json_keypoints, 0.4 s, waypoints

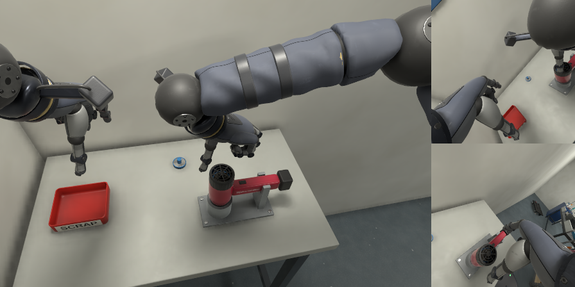R 537 -73 221, 0 0 -100, -2 -100 0, 96, tips 15 -12 123, 23 106 124, 6 106 125, -10 40 66, -21 39 60. L 620 151 316, 0 0 -100, -78 62 0, 72, tips 15 12 123, 15 -105 124, 6 -43 74, -10 -40 66, -21 -39 60. Base. Camera 248 171 658, 55 -40 -73, -56 -83 4
{"right": {"points": [537.4, -72.6, 341.2, 537.9, -14.8, 221.1, 536.0, -130.8, 221.3], "thumb": [15.1, -12.3, 123.0], "index": [23.2, 105.6, 124.3], "middle": [6.1, 106.3, 125.3], "ring": [-10.1, 40.2, 65.9], "little": [-21.4, 39.0, 59.8]}, "left": {"points": [619.5, 151.6, 436.2, 583.9, 179.8, 316.0, 655.5, 122.6, 316.4], "thumb": [15.1, 12.3, 123.0], "index": [15.0, -105.4, 123.7], "middle": [5.8, -43.3, 74.4], "ring": [-9.7, -40.4, 66.2], "little": [-21.4, -38.8, 60.0]}, "base": [0.0, 0.0, 0.000]}

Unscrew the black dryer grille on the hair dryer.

{"right": {"points": [541.1, -62.0, 319.7, 548.3, -4.3, 199.8, 534.1, -119.4, 199.7], "thumb": [14.9, -12.0, 123.1], "index": [23.1, 105.7, 124.2], "middle": [6.2, 106.3, 125.3], "ring": [-10.2, 40.3, 65.7], "little": [-21.6, 38.6, 60.4]}, "left": {"points": [619.0, 150.2, 436.4, 583.6, 178.6, 316.2, 655.3, 121.2, 316.6], "thumb": [15.1, 12.0, 123.1], "index": [14.9, -105.7, 124.2], "middle": [5.8, -43.2, 74.3], "ring": [-10.3, -40.4, 65.7], "little": [-20.6, -38.6, 60.4]}, "base": [0.1, 0.0, 0.000]}
